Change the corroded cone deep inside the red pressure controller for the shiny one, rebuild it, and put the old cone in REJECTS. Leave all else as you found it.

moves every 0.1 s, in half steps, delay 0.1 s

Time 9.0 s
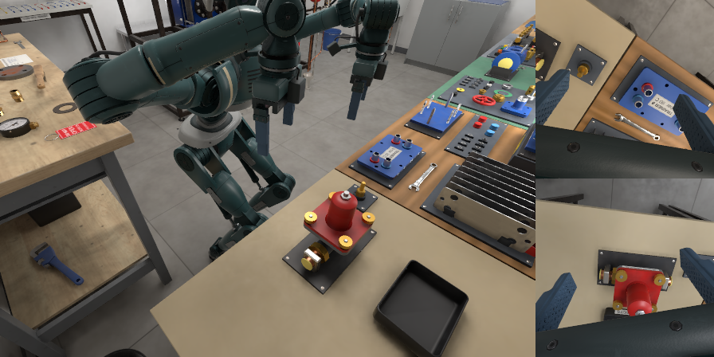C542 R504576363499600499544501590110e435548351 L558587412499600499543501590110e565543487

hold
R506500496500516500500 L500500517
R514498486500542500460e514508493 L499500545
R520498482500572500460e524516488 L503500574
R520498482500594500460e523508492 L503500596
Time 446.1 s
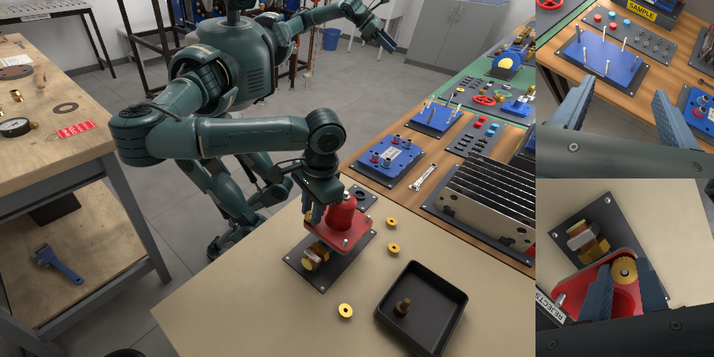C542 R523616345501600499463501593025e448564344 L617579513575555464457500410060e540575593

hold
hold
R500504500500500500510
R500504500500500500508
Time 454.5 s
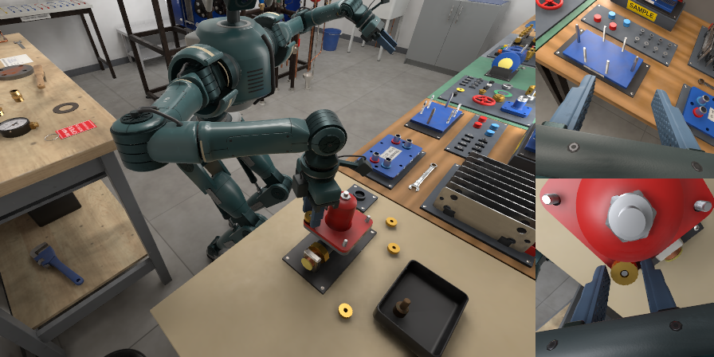C542 R524616345501600500536500407033e448566344 L617579512575555464457500410060e540575593

R500500500498374499500
R500500500498374499500e502496501
R500500500498374499500
R500500500498374499500
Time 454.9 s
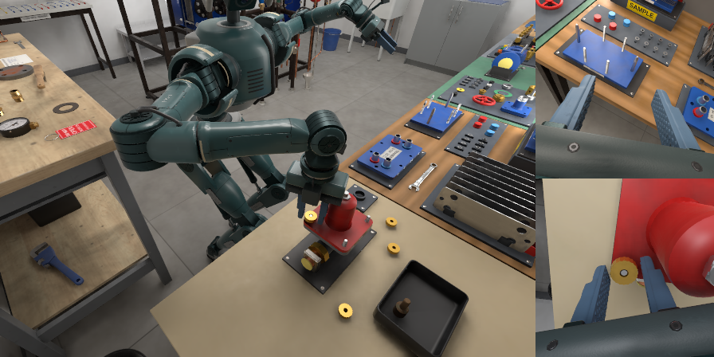C542 R524617345501600500596499471033e448566344 L617579512575555464457500410060e540575593

R500502500497374501500
R500500500498402499466
R500500500500450500500
hold
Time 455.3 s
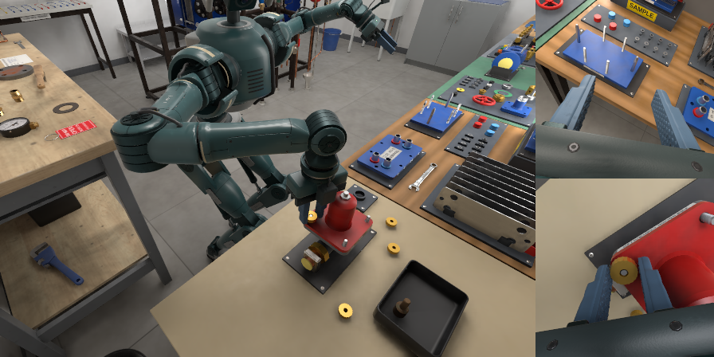C542 R523617345501600500589499545027e448567344 L617579512575555464457500410060e540575593

hold
R500500500500528500500
R500500500502576501500e502494501
R500500500502612501500
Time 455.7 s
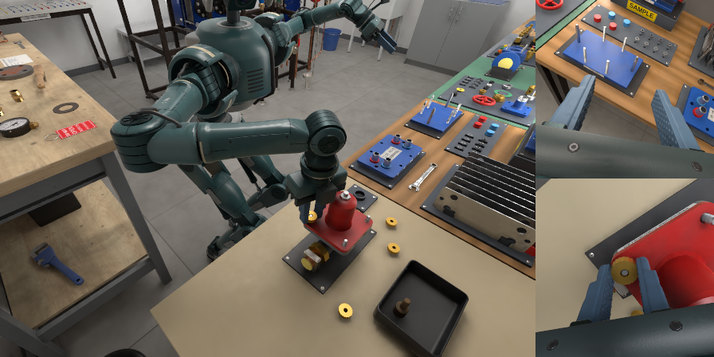C542 R523617345501600500594499535026e448567344 L617579512575555464457500410060e540575593

R500500500502624501500
R500500500502624501500
R500500500502626501500e502494501
R500500500502624501500
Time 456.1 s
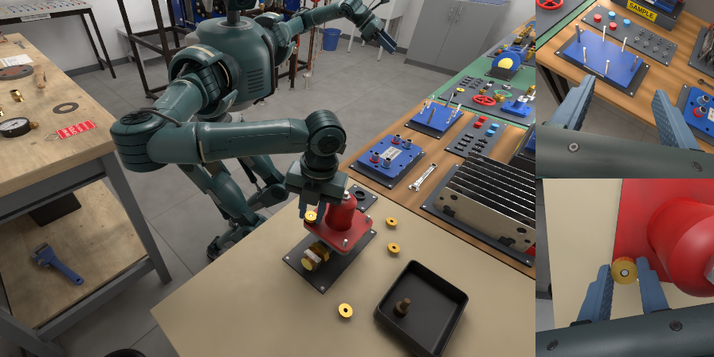C542 R523617345501600500587499450026e448566344 L617579512575555464457500410060e540575593

R502500501502626501500
R502500501504626501500
R502500501504626500500
R503500499503626499500e502494501
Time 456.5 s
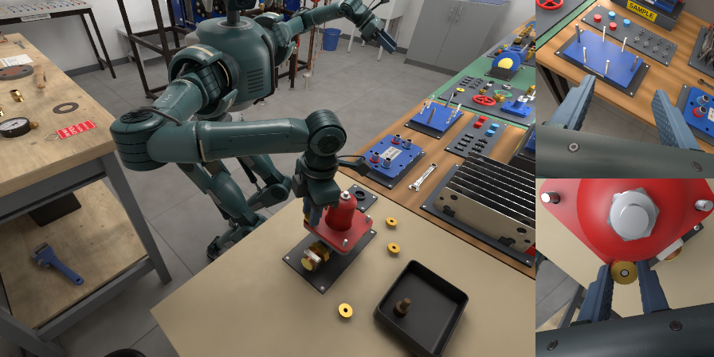C542 R523617345500600500515500401026e448566344 L617579512575555464457500410060e540575593

R501500498502626501500
R501500498503626499500
R503500499503626499500
R503500499503626499500e502494501
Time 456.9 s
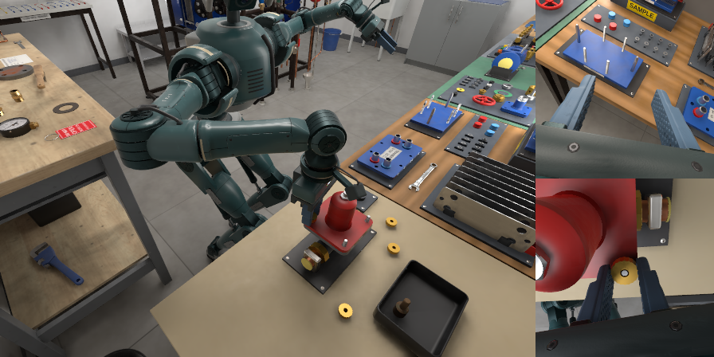C542 R523617345500600499431500427026e448565344 L617579513575555464457500410060e540575593

R503500499503624499500
R501500498503626499500
R501500498503626499500
R501500498503626499500
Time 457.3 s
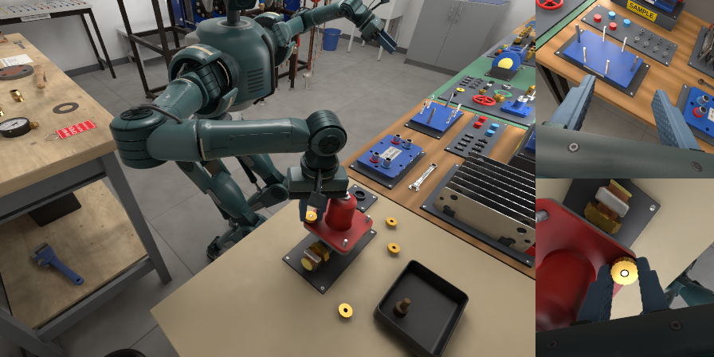C542 R523617345500600500400500508026e448565344 L617579512575555464457500410060e540575593

R501500498500626500500e497492501
R501500498502626501500
R501500498502626501500
R501500498502598501500
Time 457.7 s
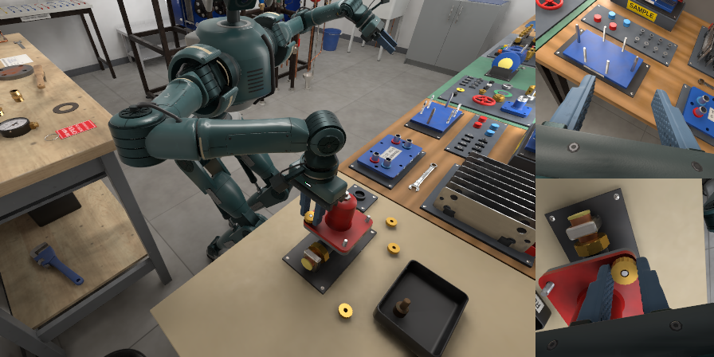C542 R524617345501600500444500583026e448564344 L617579513575555464457500410060e540575593

R500500500502550501500
hold
R500500500502502501500
hold
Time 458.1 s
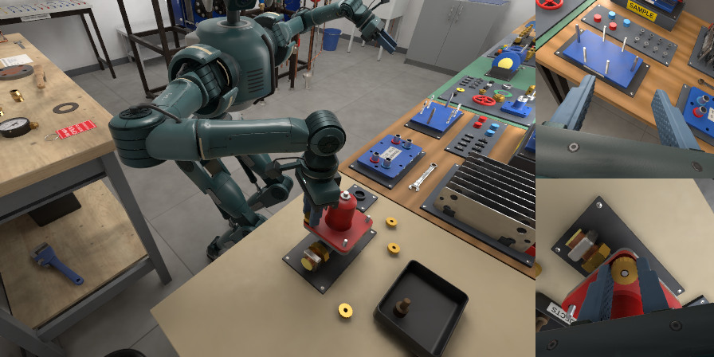C542 R524617345501600500475501597026e448564344 L617579512575555464457500410060e540575593

hold
R500500500500500500510
R500500500500500500508
hold
R500500500502500501500
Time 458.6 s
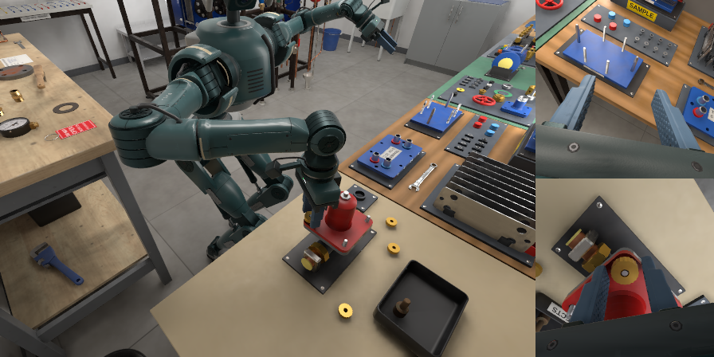C542 R524617345501600499475501597034e448564344 L617579512575555464457500410060e540575593

R500500500502474501500
R500500500500426500500
R500500500498390499500e500500500
R500500500498376499500
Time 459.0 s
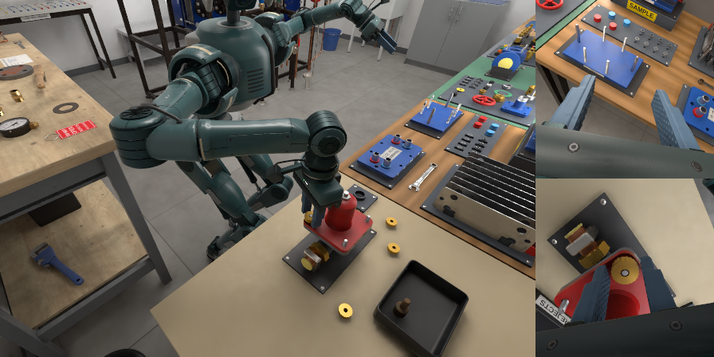C542 R524617345500600500454500589034e448565344 L617579512575555464457500410060e540575593

R500498500498374499500
R500500500498374499500e502496501
R500500500498374499500
R500500500498374499500
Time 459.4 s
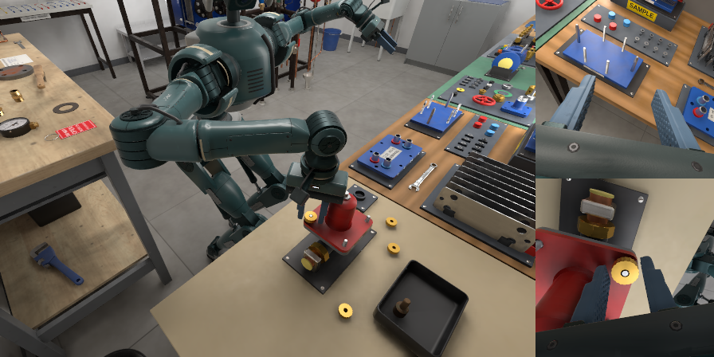C542 R523617345500600500402500519034e448565344 L617579512575555464457500410060e540575593

R500500500498374499500
R500500500498374499500
R500500500498374499500
R500500500498374499500e500500500
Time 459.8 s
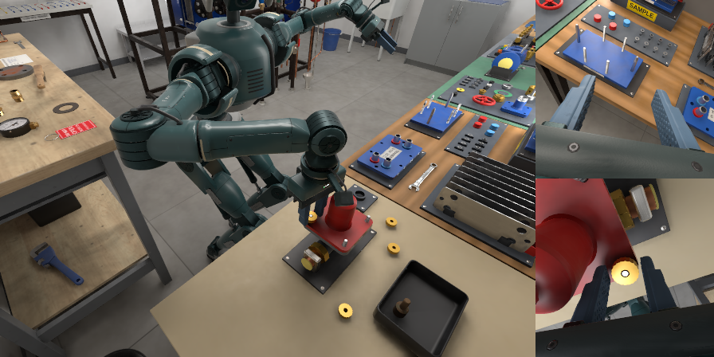C542 R524617345500600500424500435034e448565344 L617579512575555464457500410060e540575593

R500500500498374499500
R500500500498374499500
R500500500498374499500e502496501
R500500500500376500500
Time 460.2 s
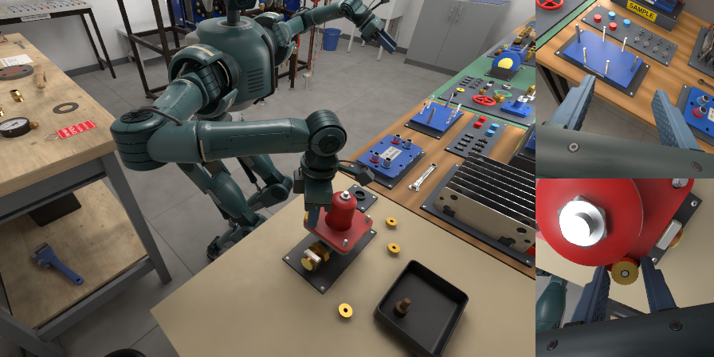C542 R524617345500600500504500400034e448566344 L617579512575555464457500410060e540575593

R500498500498376499500
R500500500498374499500
R500500500498374499500
R500500500498374499500
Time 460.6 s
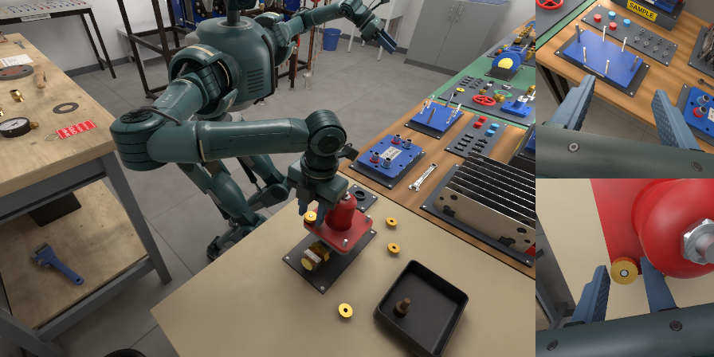C542 R524617345501600500580499441034e448566344 L617579512575555464457500410060e540575593

R500502500498374499500e502494501
R500500500498376499500
R500498500498402499466
R498500499499450502500
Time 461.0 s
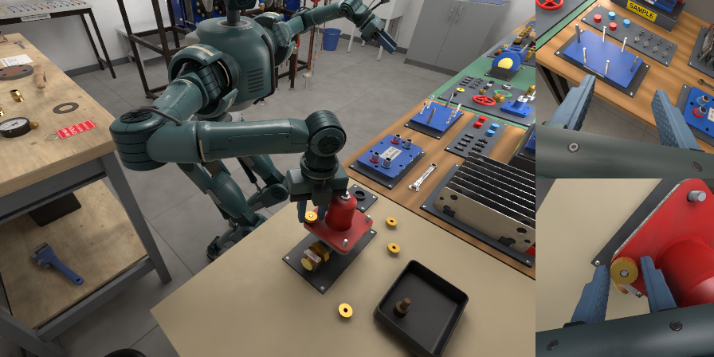C542 R524617345501600500597499526034e448566344 L617579512575555464457500410060e540575593

hold
R500500500500498500500
R500500500500526500500
R500500500502574501500
